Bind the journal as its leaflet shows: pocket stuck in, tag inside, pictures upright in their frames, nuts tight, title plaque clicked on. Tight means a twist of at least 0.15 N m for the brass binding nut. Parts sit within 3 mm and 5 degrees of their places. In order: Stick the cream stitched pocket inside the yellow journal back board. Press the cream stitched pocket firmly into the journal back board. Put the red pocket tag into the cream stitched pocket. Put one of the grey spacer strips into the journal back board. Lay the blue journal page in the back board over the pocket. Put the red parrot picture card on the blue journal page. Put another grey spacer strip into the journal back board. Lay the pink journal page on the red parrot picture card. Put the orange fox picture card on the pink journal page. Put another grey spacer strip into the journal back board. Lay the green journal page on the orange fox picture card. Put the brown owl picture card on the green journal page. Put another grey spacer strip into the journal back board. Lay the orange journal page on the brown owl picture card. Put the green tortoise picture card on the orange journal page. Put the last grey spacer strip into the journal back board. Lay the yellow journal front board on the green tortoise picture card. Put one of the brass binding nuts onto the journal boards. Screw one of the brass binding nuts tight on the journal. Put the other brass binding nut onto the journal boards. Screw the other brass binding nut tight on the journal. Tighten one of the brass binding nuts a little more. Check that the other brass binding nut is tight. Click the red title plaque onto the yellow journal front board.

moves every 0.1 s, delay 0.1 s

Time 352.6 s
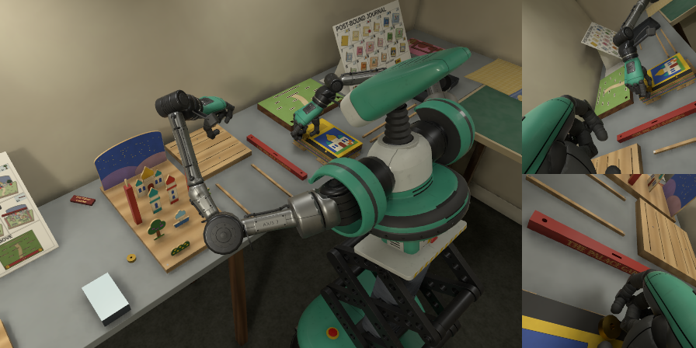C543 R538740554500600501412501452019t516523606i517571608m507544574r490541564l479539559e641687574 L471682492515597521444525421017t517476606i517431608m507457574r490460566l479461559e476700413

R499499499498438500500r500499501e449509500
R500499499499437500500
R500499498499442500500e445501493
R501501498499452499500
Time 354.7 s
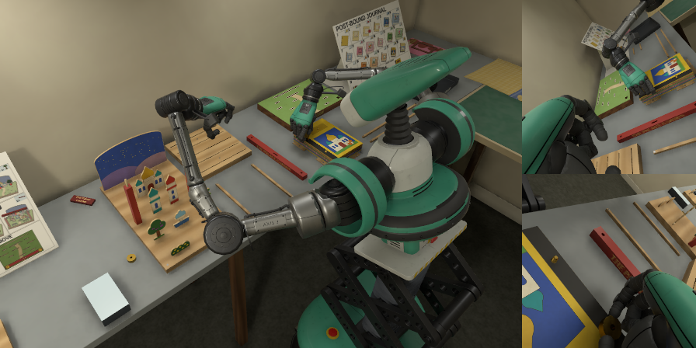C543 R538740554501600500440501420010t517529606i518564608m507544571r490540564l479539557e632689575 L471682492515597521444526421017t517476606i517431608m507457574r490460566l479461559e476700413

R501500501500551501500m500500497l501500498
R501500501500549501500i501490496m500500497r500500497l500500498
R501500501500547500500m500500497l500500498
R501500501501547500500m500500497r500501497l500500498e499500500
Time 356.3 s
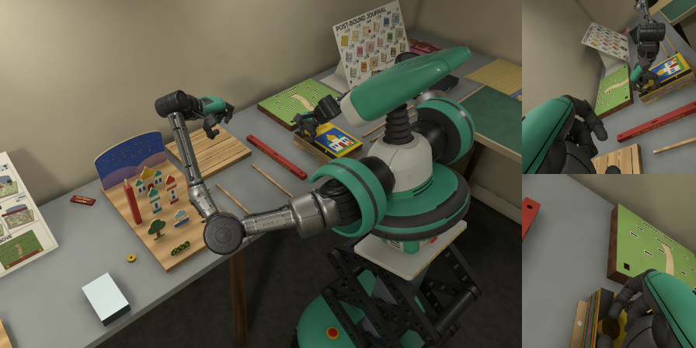C543 R539739554500600500462500592010t518529607i518564609m507545562r490542556l478542551e622683574 L471682492515597521444526421017t517476606i517431608m507457574r490460566l479461559e476700413

R500499501t499506497i501492496r500501500
R501499501499499500500t500502499i501497499
R501499501499493500500t500499500i500501500r500499500
R500500501499483500500r500499500
R500500501499464500500t499498500i499502500
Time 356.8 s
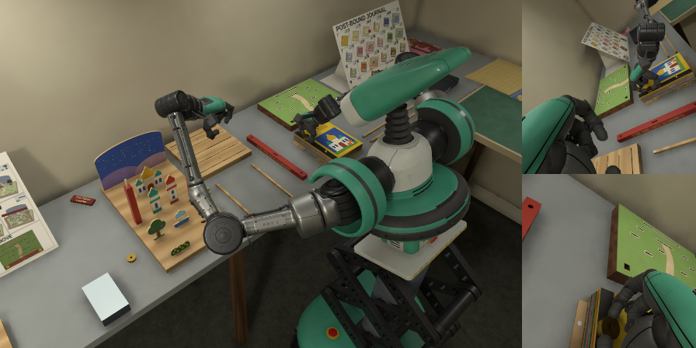C543 R539739554500600500459500591011t518528607i518564609m507545562r490543556l478542551e623683574 L471683492515597521444526421017t517476606i517431608m507457574r490460566l479461559e476700413

R500501501499448500500t499497500i499503500e548504500
R501500500499442500500t499495500i500506500m500500501r500500501l500500501
R500500499499444500500t499495499i499506499m500499506r500500503l501498503e536499496
R499499499499448501500t499498499r500499503l501497504
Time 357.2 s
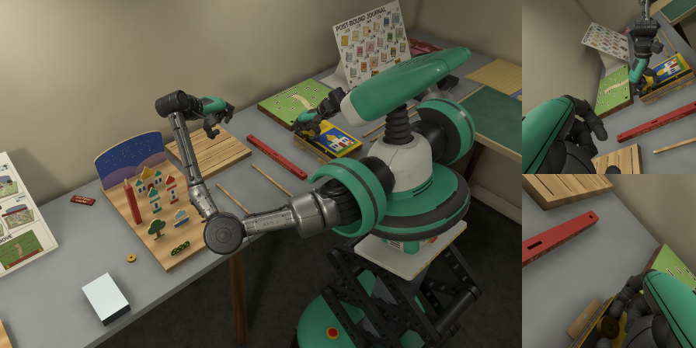C543 R539740554501600500414501551017t517524607i517567608m507545563r490542556l478542551e639684574 L471683492515597521444525421017t517476606i517431608m507457574r490460566l479461559e476700413

R499499499499450502500m500500506r500499507l500499504
R499499500498452502500t500501500m500500506l500500503
R499499501498451501500i500499500l500500503e492506502
R499499500498450501500m499500503r500500502
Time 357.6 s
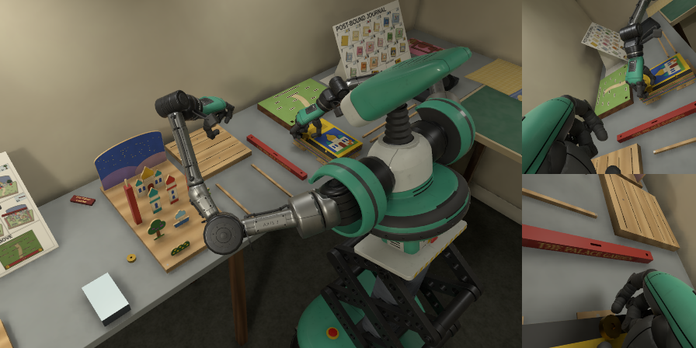C543 R539740554502600501401502484020t517522606i517572608m507544571r490541563l478540556e644686573 L471682492515597521444526421017t517476606i517431608m507457574r490460566l479461559e476700413

R499499499498447501500r500500502l501500502
R499499499498443501500m500500501e460510503
R498498499498439501500l501500501
R498498499499437501500
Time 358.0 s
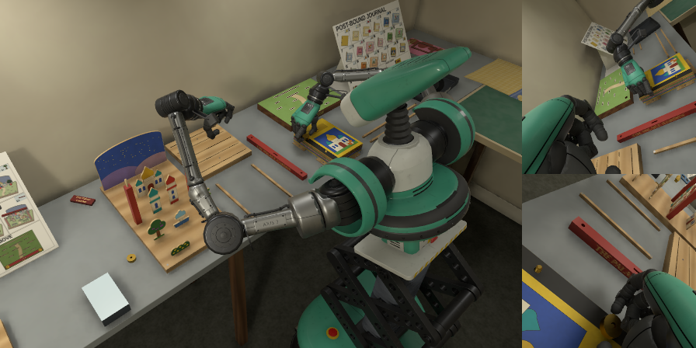C543 R539740554501600500437501422020t517523606i517571608m506544574r490541566l479540559e634689574 L471682492515597521444525421017t517476606i517431608m507457574r490460566l479461559e476700413

R499499498499441501500e446502494
R499499499499452500500
R499498500499467500500
R500499500500484500500
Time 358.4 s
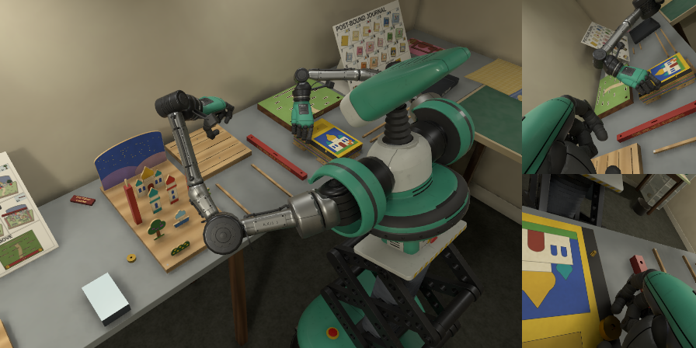C543 R538740554500600500511500401019t517523606i517571608m506544574r490541566l479539559e614691573 L471683492515597521444525421017t517476606i517431608m507457574r490460566l479461559e476700414

hold
hold
hold
R499499500t500502500i500498500
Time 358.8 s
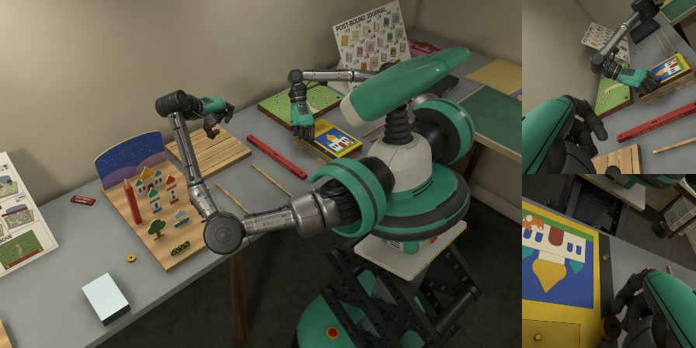C543 R538740554500600500525500403019t517523606i517571608m506544574r490541566l479539559e610691572 L471682492515597521444525421017t517476606i517431608m507457574r490460566l479461559e476700413

Rt501505500i501495500
Ri501495500
R500500500500501500500i501495500
R500500500500508500500t500502500i500499500
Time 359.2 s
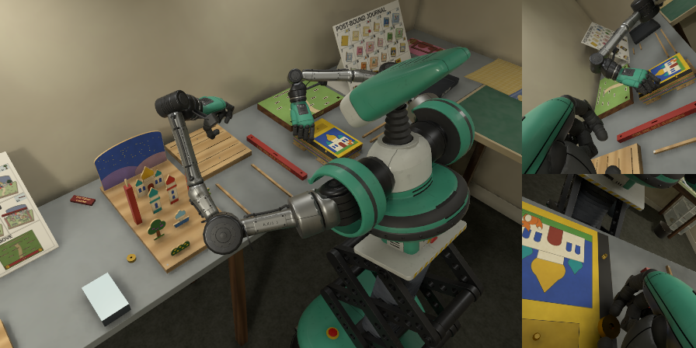C543 R538739554500600500525500403013t518527606i518566608m506544574r490541566l479539559e610691572 L471682492515597521444526421017t517476606i517431608m507457574r490460566l479461559e476700413

R500500500500519500500
R500500501500537500500t500502500i500501500e532498507
R500500501500552500500t500503500
R501499501500560500500t500503500e555494506
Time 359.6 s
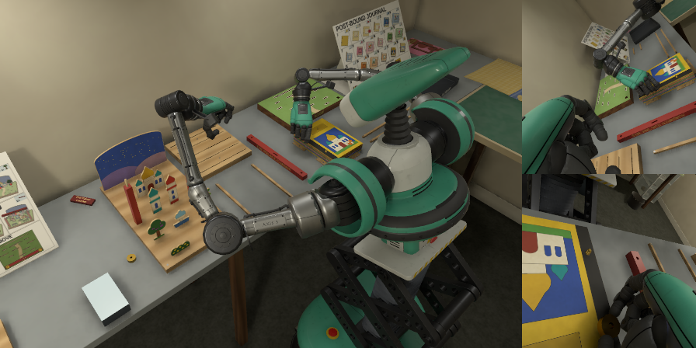C543 R538740554501600500489500401011t517529606i518566608m506544574r490541566l479539559e616691573 L471683492515597521444526421017t517476606i517431608m507457574r490460566l479461559e476700413

R502500500500561500500t500501499i500496498
R501499500500559501500t501504498i501492497m500500497r500500497l500500498
R500499499501555501500t501507496i501490496e539486496
R500499500501551501500i501492497m500500497r500500497l501500497
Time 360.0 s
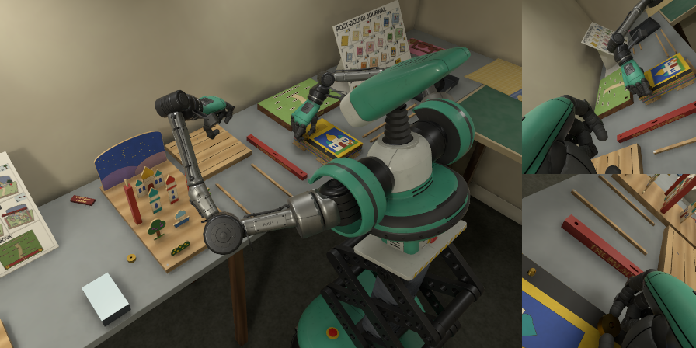C543 R538740555501600500419501441009t517530606i518565607m506544572r490541565l479540558e637688574 L471682492515597521444526421017t517476606i517431608m507457574r490460566l479461559e476700413

R501499500501548501500t501508497m500500497r500500497
R501499500500547501500m500500497l501501498
R500499499500548500500i501492497m500500497r500500497l500500498e498499500
R500499499501549500500m500500497l500500498
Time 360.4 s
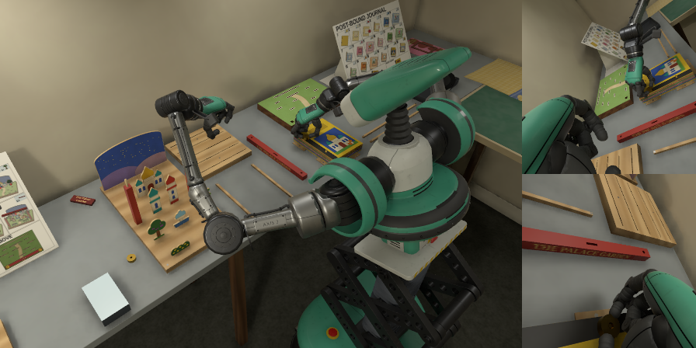C543 R539740555501600499400501504009t517530606i518564607m507544569r490541561l479540555e645683573 L471682492515597521444526421017t517476606i517431608m507457574r490460566l479461559e476700413

R500499500501552500500m500500497r500501497l500500498
R500499500502557500500
R499498500502556500500m500500497r500501497l500501498
R499498500502547500500
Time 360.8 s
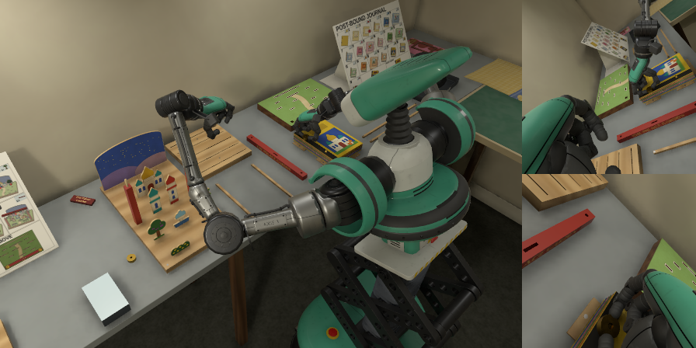C543 R539740554500600499429501571009t517530606i518564608m507544565r490541558l479540553e636683574 L471682492515597521444525421017t517476606i517431608m507457574r490460566l479461559e476700413

R499498500501533500500e465496498
R499498501501517499500m500501499r500501499l500501499
R499498501
hold
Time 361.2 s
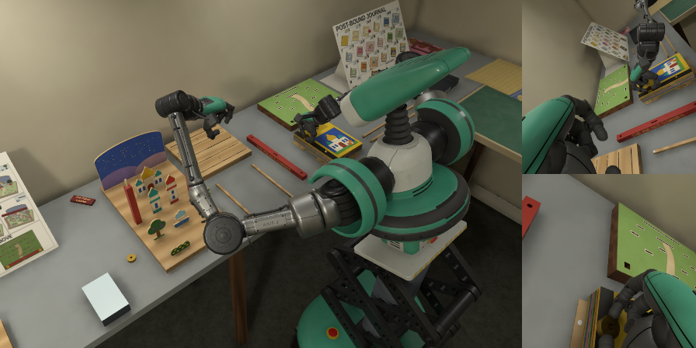C543 R539740554500600499462501592009t517530607i518563608m507544563r490542556l478541551e623682574 L471683492515597521444525421017t517476606i517431608m507457574r490460566l479461559e476700413

hold
Rt502507497i501494498
R499498501500499500500t500503499i500498499
R499498501500492500500t500499500i500501500
R499499501500483500500
R499500501500465500500t500498500i500502500
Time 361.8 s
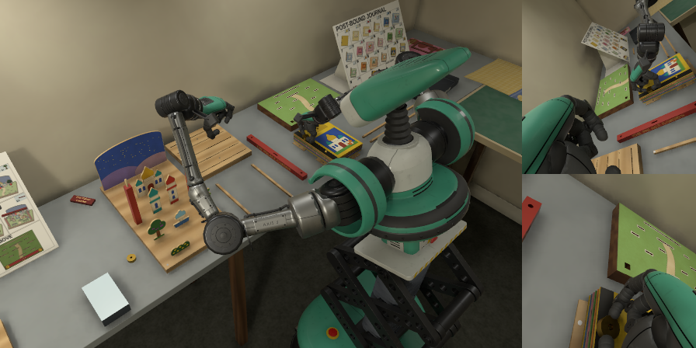C543 R539740554500600499458500591010t516529607i518564608m507545563r490542556l478542551e623682574 L471682492515597521444526421017t517476606i517431608m507457574r490460566l479461559e476700413

R500500501500449499500t500497500i500503500e546504500
R500500501500443500500t499495499i499506499m500500501r500500501l500500501
R500499501500444501500t499494500m500499505r500500503l500498504e538501496
R500500501499447501500t500497500m500499506r500499503l500499503
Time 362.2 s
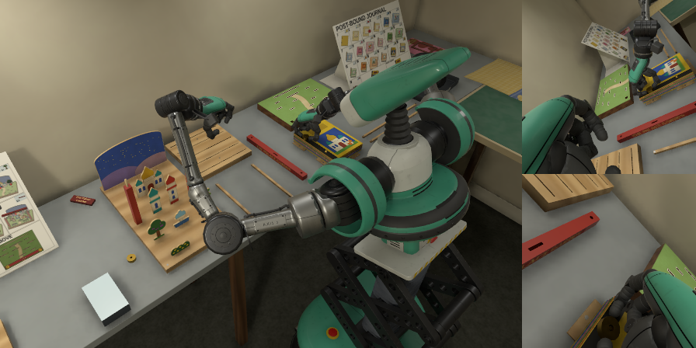C543 R538740554501600500414501551016t517525607i517568608m507545563r490542556l478542551e638684574 L471682492515597521444526421017t517476606i517431608m507457574r490460566l479461559e476700413

R499499501499450501500t501500500m500500506r500498506l501498505
R499499500499452501500m500500506l501500503
R500499500499452501500m500500505r500499505l500500503e491505502
R500499500499452501500r500500502l500500502
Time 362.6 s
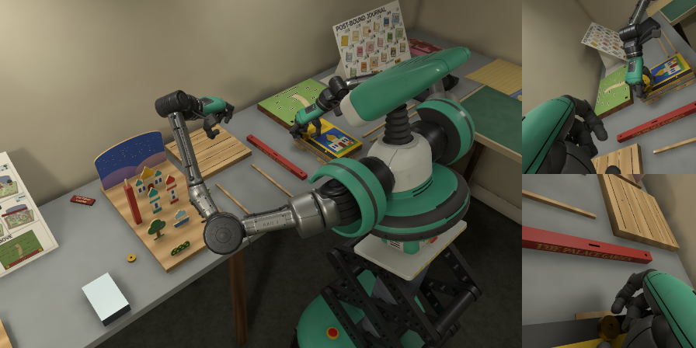C543 R538740554501600500401501484020t517522607i517571607m507544570r490540563l479540556e644686573 L471682492515597521444526421017t517476606i517431608m507457574r490460566l479461559e476700413

R499499500499449500500r500500502e472507504
R499500499499444500500m500500501l500500501
R499499499499439500500l500500501
R500499498499437500500e445506497
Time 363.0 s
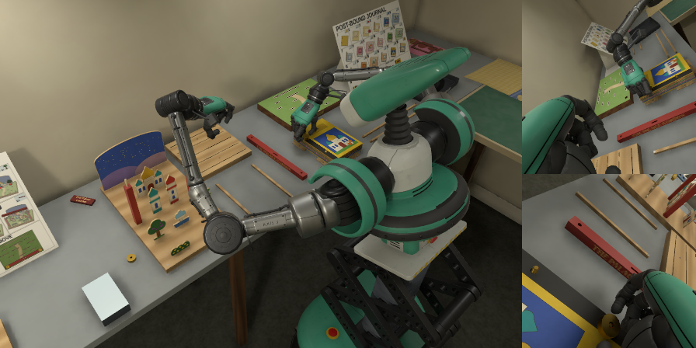C543 R538740555501600500435501424019t517523607i517571607m507544574r490540565l478540558e634689575 L471682492515597521444525421017t517476606i517431608m507457574r490460566l479461559e476700414

R500499498499441500500l501499501
R500499499499451500500
R500500499500465499500e467499492
R500500500501481499500
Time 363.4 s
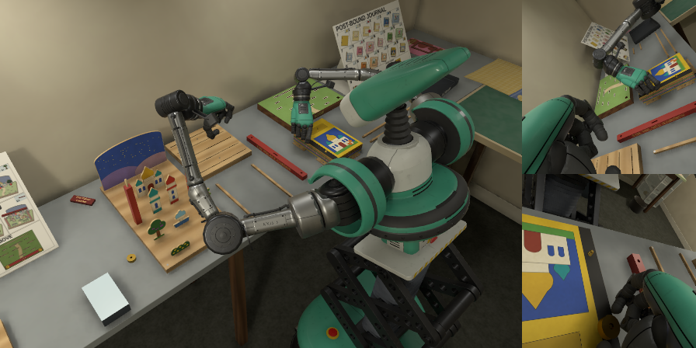C543 R538739554499600499509499400019t517523607i517571607m507544574r490540566l479539559e614691573 L471682492515597521444525421017t517476606i517431608m507457574r490460566l479461559e476700414

hold
hold
hold
R501499500t500502500i500499501
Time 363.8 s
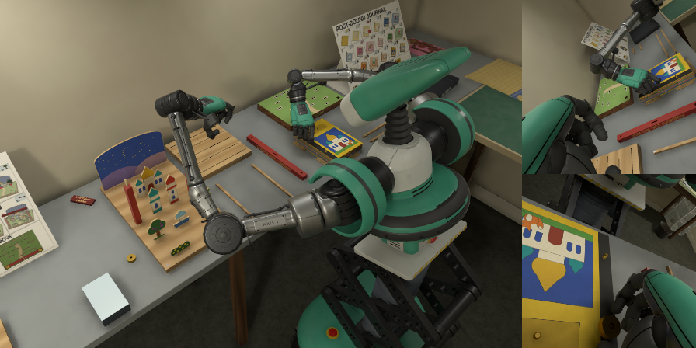C543 R538740554500600500526500403019t517523607i517571607m507544574r490540566l479539559e609690571 L471682492515597521444525421017t517476606i517431608m507457574r490460566l479461559e476700413

Rt500505500i500496501
R501499500i500495500
R501500500500502500500i501495500
R501500500500509500500i501495500
R500500500500519500500t500501500i500495500
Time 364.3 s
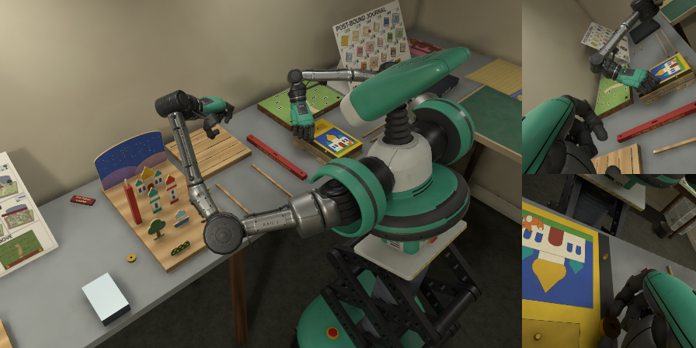C543 R538739554500600500525500403012t517528607i517566608m507544574r490540566l479539559e610690572 L471682492515597521444526421017t517476606i517431608m507457574r490460566l479461559e476700413

R500500501500536500500t501502500i500500499e533499507
R500500501500552500500t500500499i500498499
R501500502500561500500t500502498i501495498m500500499l500500499e556495506
R500500501501562501500t500505497i501492497m500500497r500500497l500500498
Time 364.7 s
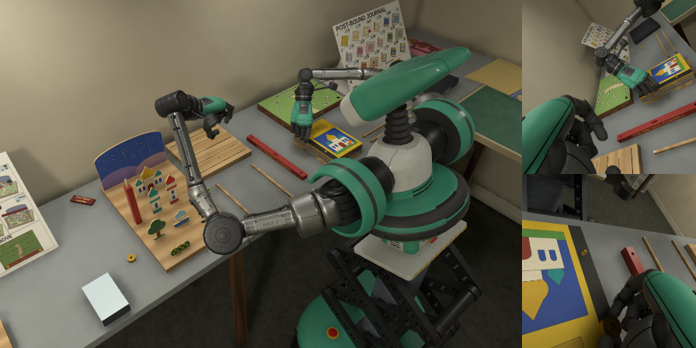C543 R538740554501600500480500402011t517529607i517565608m507544574r490540566l479539559e621690574 L471682492515597521444526421017t517476606i517431608m507457574r490460566l479461559e476700413

R500499502501559501500t501507497i502490496l501500497
R500499502500555501500m500500497r500500497e538486496
R500500502500552501500t501507498i502490496m500500497r500500497l501501497
R501499502500549501500m500500497
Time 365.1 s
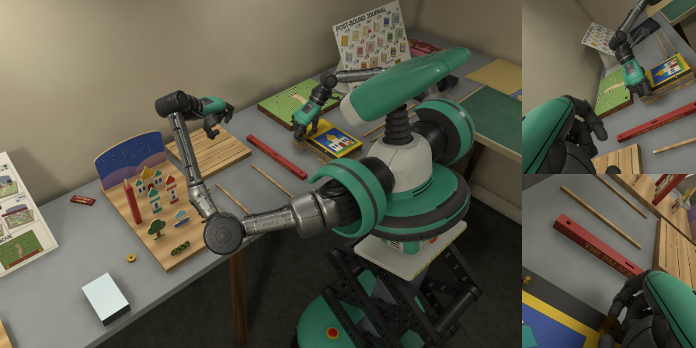C543 R538740554501600500415501448010t518529606i518565608m507544571r491540563l479539557e640686574 L471682492515597521444526421017t517476606i517431608m507457574r490460566l479461559e476700413

R501500502500547501500t500507497m500500497r500500497l500500498
R501500501501547500500m500500497r500500497l500500498e499500500
R501500501501549500500
R501500501501553501500m500500497r499501498l500501498
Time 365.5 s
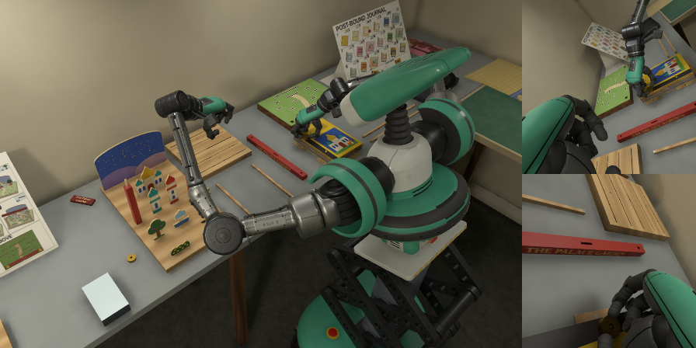C543 R539739554501600500401501512010t518529606i519564608m507544567r491540559l479539554e644683573 L471682492515597521444526421017t517476606i517431608m507457574r490460566l479461559e476700413

R501500501500557501500
R500499501500556500500
R500499502501547500500m500501498r500501499l500501499
R500499502501533500500
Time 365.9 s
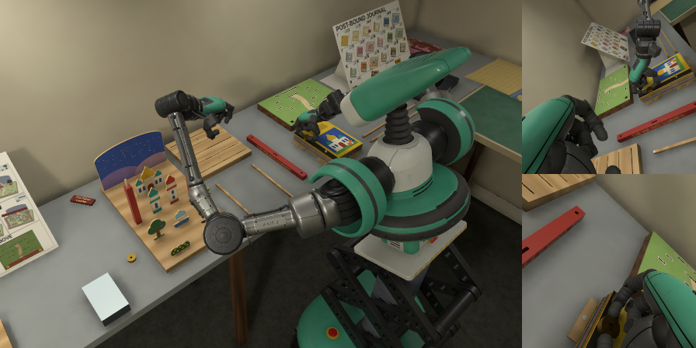C543 R539740554500600499436501577010t518529606i519564608m507544564r490541558l479540552e631683574 L471682492515597521444526421017t517476606i517431608m507457574r490460566l479461559e476700413

R501499501500517500500
Rr500501499l500501499
hold
hold
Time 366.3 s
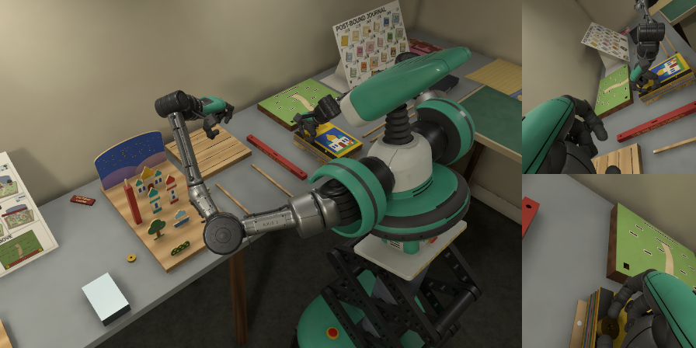C543 R539739554500600500462500593010t518529607i519564608m507545563r490542557l478542551e622683574 L471682492515597521444526421017t517476606i517431608m507457574r490460566l479461559e476700413

Rt500505498i500495498
R500499501500498500500t500501500i500499500
R500499501500492500500t500499500i500501500e507495500
R500500501500483500500t500498500i500502500
R501501501499465499500t499498499i500503499
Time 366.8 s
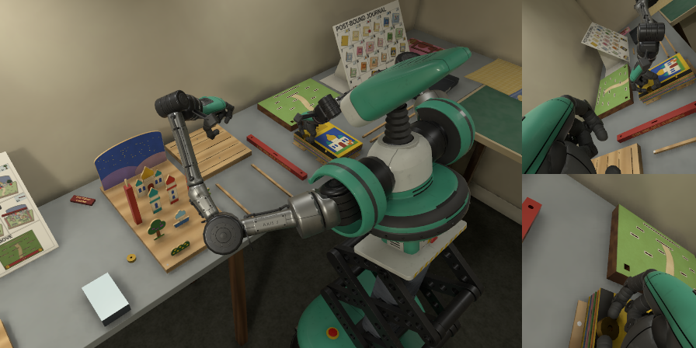C543 R539739554500600500459500591011t518528607i518564609m507545563r490542556l478542551e623682574 L471682492515597521444526421017t517476606i517431608m507457574r490460566l479461559e476700413

R501501501498449499500t499497500i500503500
R501500501499442500500t498494501i499506500m500499504r500500503l500499501e550506498
R500500500499444501500t499496500i499505500m500498507r500499504l501498505e538500496
R499499499499447501500t500499499m500498507r500498507l500498504
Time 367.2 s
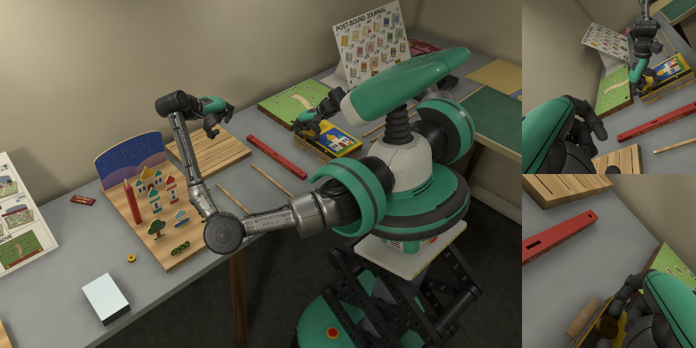C543 R539740555502600500420502560016t518525607i518567608m507545563r490542556l478542551e639684574 L471682492515597521444526421017t517476606i517431608m507457574r490460566l479461559e476700413

R499499499498450501500t500501499i499501500m500500506l501498506
R499499499498452502500m500501505r500500504
R499498500498452502500r500500502l501499504
R499499500498451502500r500500502l500500502e483520503
